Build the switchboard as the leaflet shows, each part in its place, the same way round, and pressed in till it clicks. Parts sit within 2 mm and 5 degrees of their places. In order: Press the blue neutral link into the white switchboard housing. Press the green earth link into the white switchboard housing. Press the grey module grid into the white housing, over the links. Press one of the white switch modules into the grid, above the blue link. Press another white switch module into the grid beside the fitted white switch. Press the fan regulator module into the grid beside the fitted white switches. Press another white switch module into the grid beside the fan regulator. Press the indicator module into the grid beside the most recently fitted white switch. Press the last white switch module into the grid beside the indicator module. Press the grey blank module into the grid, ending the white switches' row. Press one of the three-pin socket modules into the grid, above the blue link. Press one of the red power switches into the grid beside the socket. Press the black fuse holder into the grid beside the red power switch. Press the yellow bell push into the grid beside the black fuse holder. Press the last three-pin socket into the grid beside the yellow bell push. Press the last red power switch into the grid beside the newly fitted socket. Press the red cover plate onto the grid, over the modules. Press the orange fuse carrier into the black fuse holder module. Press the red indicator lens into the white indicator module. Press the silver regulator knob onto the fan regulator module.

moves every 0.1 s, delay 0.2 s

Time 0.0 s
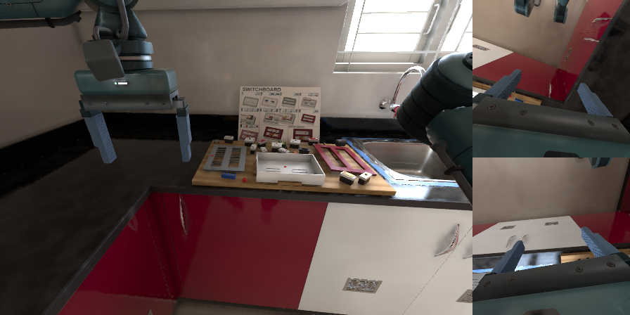C527 R633551321499600501400499496110e562511302 L466536316501600500400501496110e405496274 E498528

hold
B502499498
B508495493
B515490486
B523485479
B529480473
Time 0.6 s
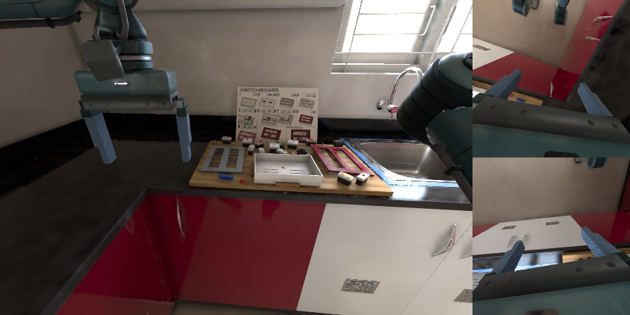C527 R633551321500600501400500496110e561511302 L467536316501600500400501496110e405496273 E498528

B536476467
B541472461
B545469457
B549466453
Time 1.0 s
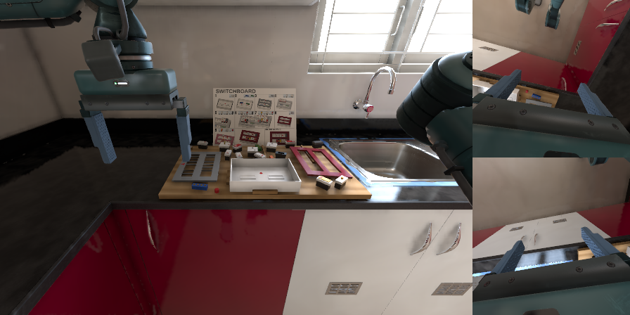C527 R633551321500600501400500496110e560511301 L467536316501600500400501496110e403496270 E498528

B553464450
B555462448
B555461448
B555461448
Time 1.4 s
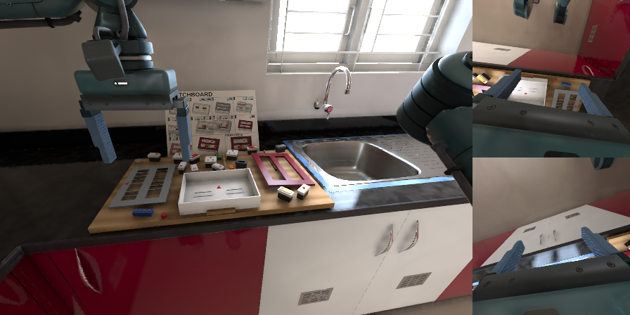C527 R633551321499600501400500496110e559511300 L467536316501600500400501496110e402496269 E498528

B555462448
B553463449
B550465452
B547467455
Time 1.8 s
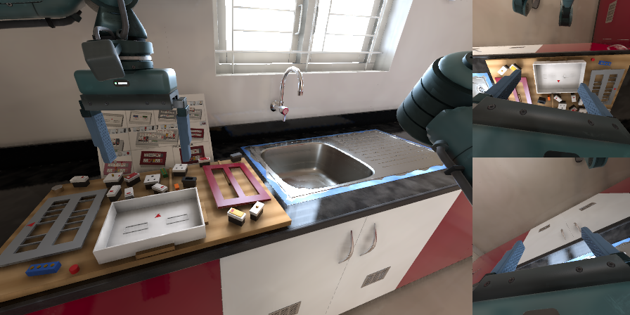C527 R633551321499600501400499496110e559511300 L467536316501600500400501496110e402496269 E498528

B542471460
B537475465
B531479471
B525484477
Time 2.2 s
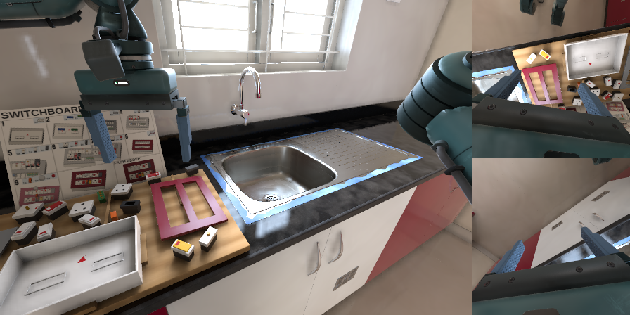C527 R633551321499600500400499496110e560511300 L466536316501600500400501496110e403496270 E498528

B518489483
B510493490
hold
hold
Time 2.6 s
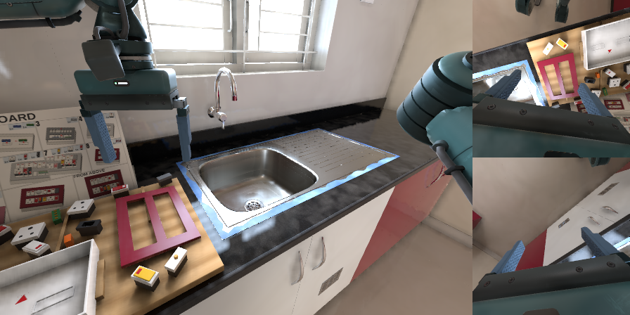C527 R633551321499600500400499496110e561511301 L466536316501600500400501496110e404496273 E498528

hold
hold
hold
hold
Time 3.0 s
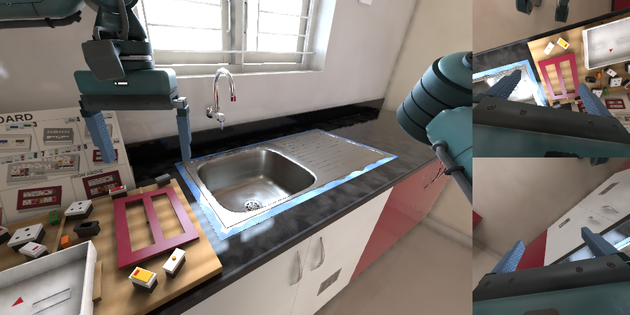C527 R633551321499600501400500496110e562511302 L467536316501600500400501496110e405496274 E498528

hold
R500499500 L500499500
R500494500e500494500 L500494500e500494500
R500487500e500486500 L500487500e500486500
R500480500e500480500 L500480500e500480500
R500475500e501478499 L500475500e501478500
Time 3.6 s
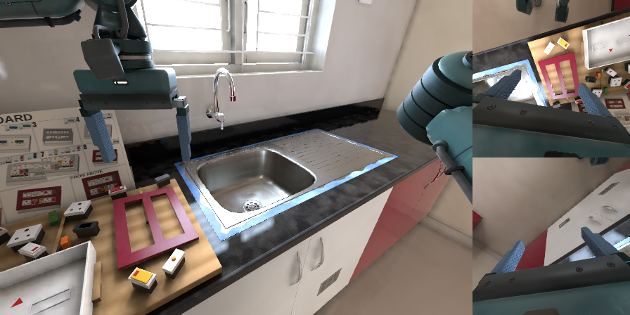C527 R633551321499600500400499496110e562511302 L466536316501600500400501496110e405496274 E498528

R500474500e501478499 L500474500e501478500
R500477500e500478499 L500477500e501479500
R500480500e500479500 L500480500e500480500
R500481500e500481500 L500481500e500480500
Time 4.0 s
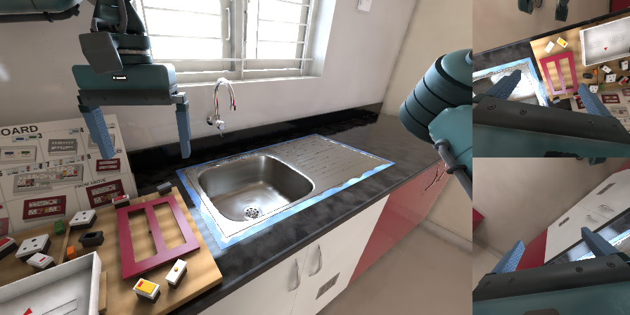C527 R633549321499600500400499496110e562511302 L466534316501600500400501496110e405495274 E498528

R500482500e500481500 L500482500e500481500
R500485500e499483501 L500485500e499482500
R500492500e499488502 L500492500e498487501
hold
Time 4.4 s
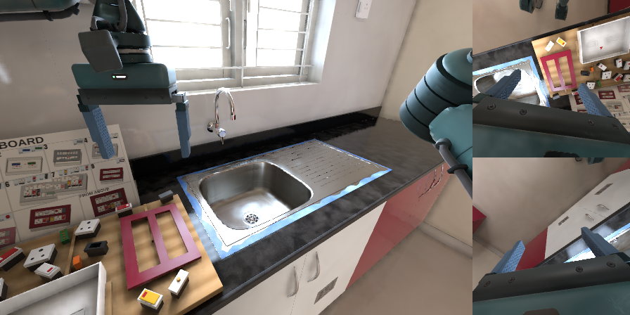C527 R633549321499600500400499496110e562510302 L466534316501600500400501496110e405495274 E498528

hold
hold
hold
hold
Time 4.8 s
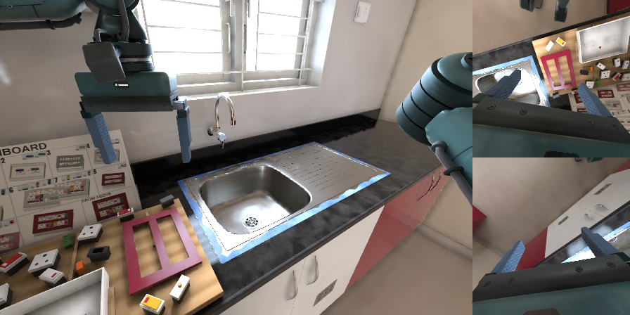C527 R633552321499600500400499496110e562511302 L466537316501600500400501496110e405496274 E498528

E511504
E536512
E570522
E601532
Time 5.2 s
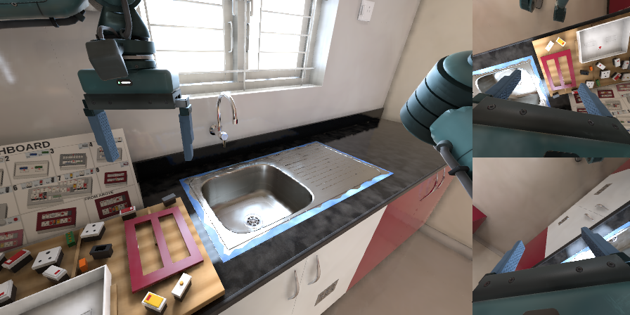C527 R635551318499600501400499498110e564511301 L469536317501600500400501498110e406496276 E499528

E622538
E628541
E618538
E594530
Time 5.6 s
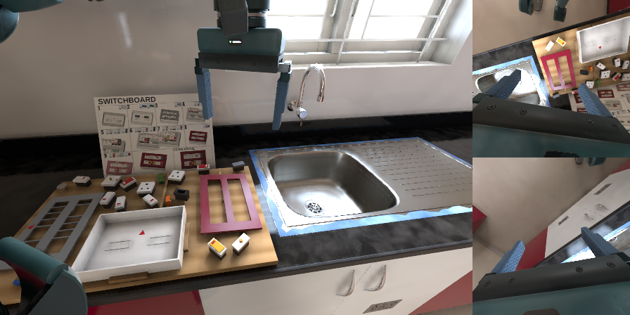C535 R662548253500600501409499540110e590508268 L510533323501600500409501541110e437492312 E524536

E558518
hold
hold
hold
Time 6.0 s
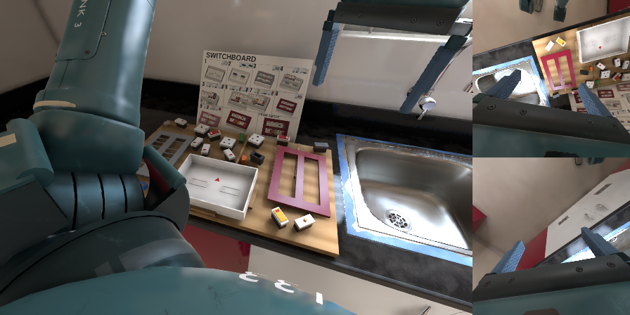C542 R660545191500600501431499572110e599505232 L546530313501600500431501572110e474489331 E546543

hold
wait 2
L493512521505499495500
L486524542510498490500
L483528550511498488500e458521516
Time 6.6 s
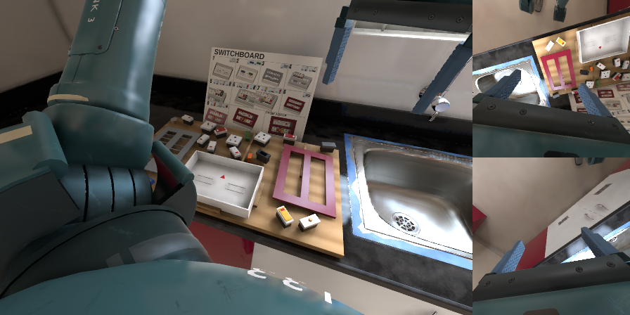C543 R659545188500600501432499573110e599505230 L548530312501600500432501574110e476489332 E547543

L484528549511498489500e458522513
L484527547511497489500e460526512
L484527548512497489500e461529510
L483527549512497489500e462532507
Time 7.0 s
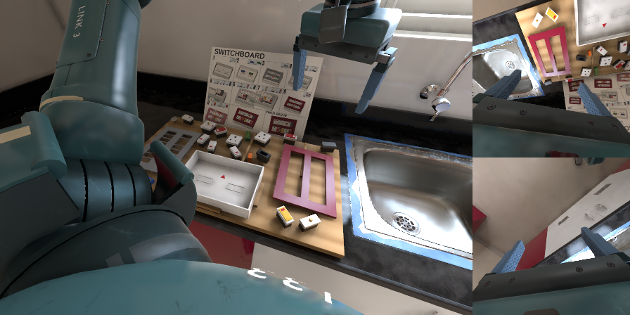C543 R659545188500600501432499573110e599505230 L542541332517597516430501572110e459498339 E547543

L484526548512498489500e463534504
L484526548512498489500e466536501
L483526549512497489500e466535497
L483526549512497490500
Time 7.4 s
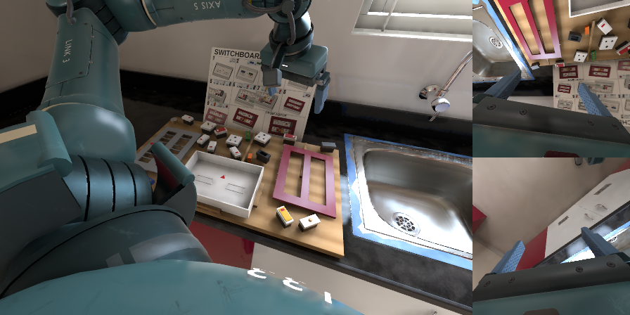C543 R659545188500600501432499573110e599505230 L535553354532589533427501569110e442512342 E547543

L483525548513497490500
L483525548513497489500
L484523545512497490500
L489514528507498494500
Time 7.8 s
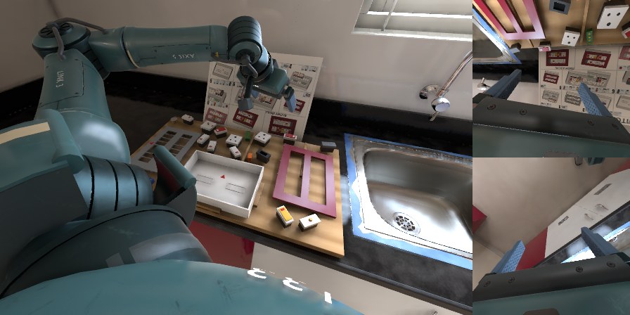C543 R659545188500600501432499573110e599505230 L527565376543575550425500566110e428527340 E547543

L496504510
L500500501501500500500
hold
L500500500
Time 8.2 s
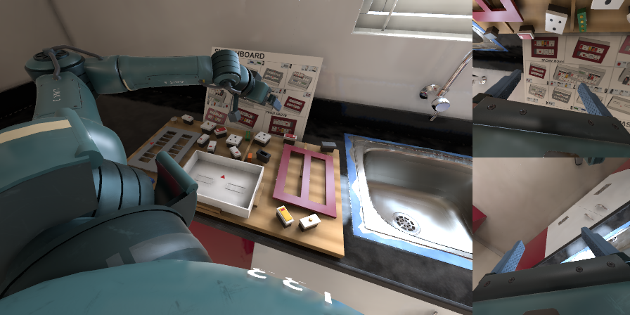C543 R659545188500600501432499573110e599505230 L522571388549564559423500564110e422535337 E547543

L497500499499498500460
L485498494496491502460
L470499488494483505460
L458505482491476506460
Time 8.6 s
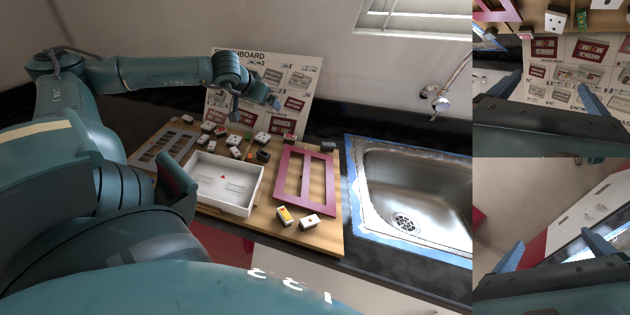C543 R659545188500600501432499573110e599505230 L522571388548564559422500563104e422535337 E547543

L450513477488471505460
L447516475487470504460
L446517474486470503460
L447517473485469502467
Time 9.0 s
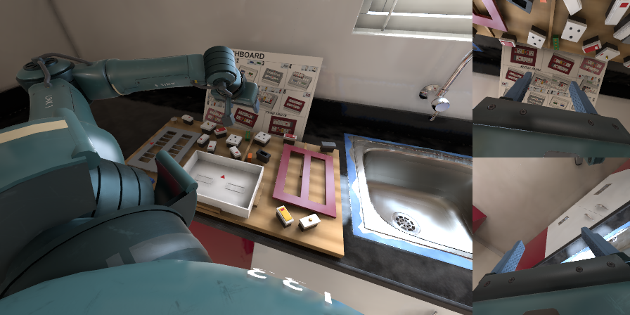C543 R659545188500600501432499573110e599505230 L505574381523575562406501534068e418538335 E547543

L448517472485469501500
L448517472486469499500
L449516472486469497500
L450516471486470495500e476517466
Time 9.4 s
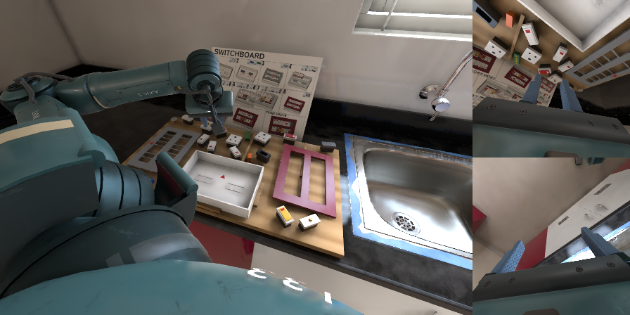C543 R659545188500600501432499573110e599505230 L482581369495588548401501489032e411544328 E547543

L451516471487470494500e474510460
L452516471488469493500e473504454
L453515472489469491500e475498448
L454514472490470490500e477491443
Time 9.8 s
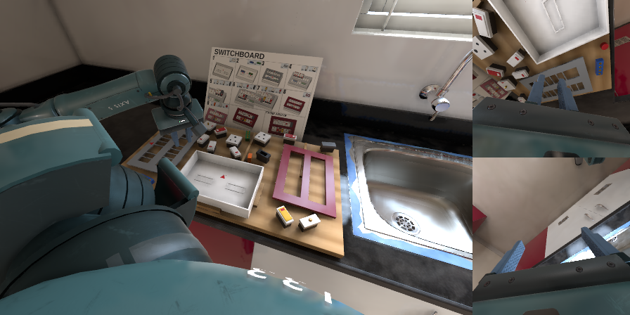C543 R659545188500600501432499573110e599505230 L460588357486596524416501446026e400552313 E547543

R500500500 L456515473492472490500e481485441
L466516480495478492500
L477516487497484494500
L489511493498492497500
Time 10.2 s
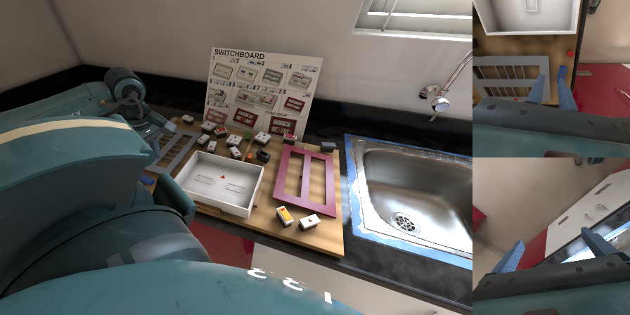C543 R659545188500600501432499573110e599505230 L440595344495600504449501414026e390548288 E547543

L497504498
hold
L500500500
L500500500500501500500
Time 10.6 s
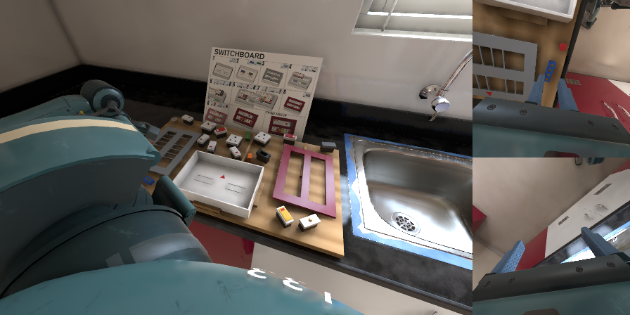C543 R659545188500600501432499573110e599505230 L433600341500600501462501407026e389549279 E547543

L501502502500506500500
L503505504500510500500
L502511503500508499500
L500518501e501504500
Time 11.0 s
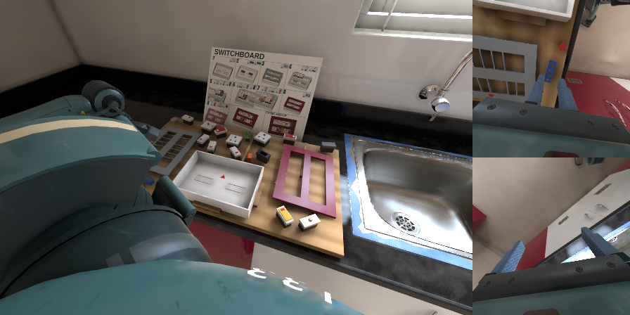C543 R659545188500600501432499573110e599505230 L434601342500600500457501410026e389549280 E547543

L500521500500500500500e500505499
L500520500e501502502
L500512500e501503501
L500505500e500500500
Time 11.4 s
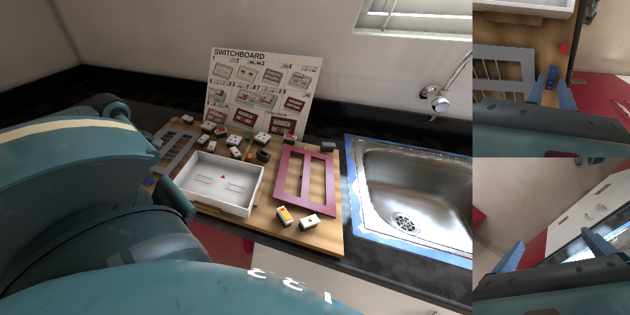C543 R659545188500600501432499573110e599505230 L434608342501600500453501412026e389549281 E547543

hold
hold
L500500500500500500481
hold
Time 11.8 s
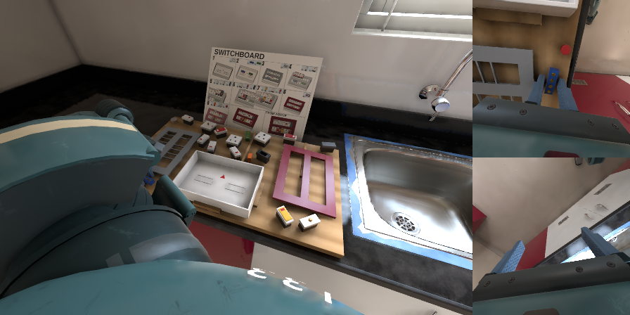C543 R659545188500600501432499573110e599505230 L434611342501600500453501412026e389550281 E547543

hold
hold
L501497500
L504485500
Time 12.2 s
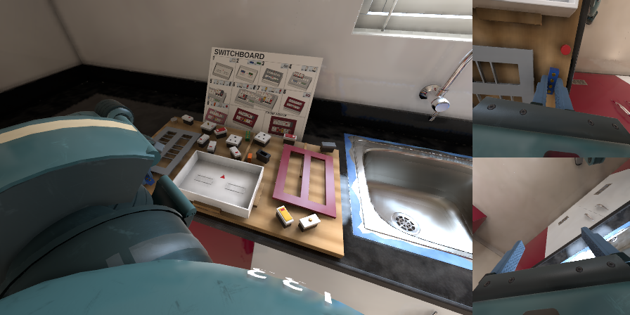C543 R659545188500600501432499573110e599505230 L434611342501600500453501412015e389550281 E547543

L510473500500499500500e501499507
L519472500500498500500e502501514
L528478501500497500500e504499524
L538487501500496500500e507497534
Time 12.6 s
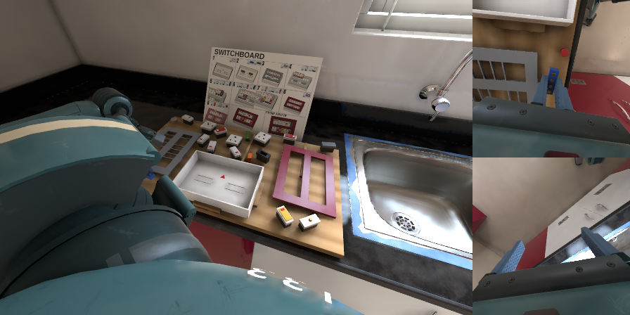C543 R659545188500600501432499573110e599505230 L437603342501600501454501411015e389549282 E547543

L547493501500496500500e511497543
L552497501500495500500e516495550
L553500501500494499500
L547505501500495499500
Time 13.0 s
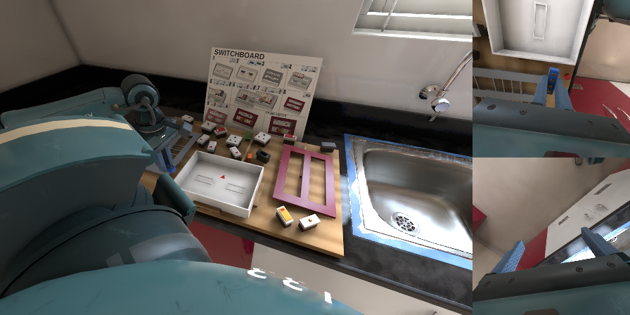C543 R659545188500600501432500573110e599505230 L455598342500600500459500409015e392548296 E547543

L538510501500496499500
L527518501
L516522500500499499500
L507515500500499500500
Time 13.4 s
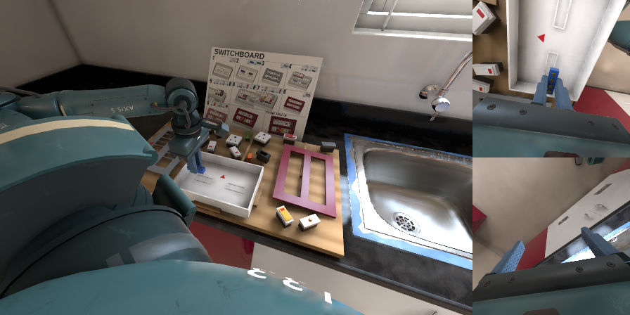C543 R659545188500600501432500573110e599505230 L475601342500600500465500406015e402544317 E547543

L501505500
hold
hold
hold
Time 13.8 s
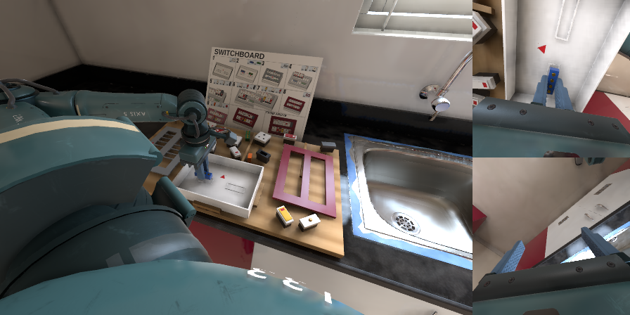C543 R659545188500600501432500573110e599505230 L477606342500600500467500406015e405543322 E547543

L500506500
L501512500
L501514500
L500513500
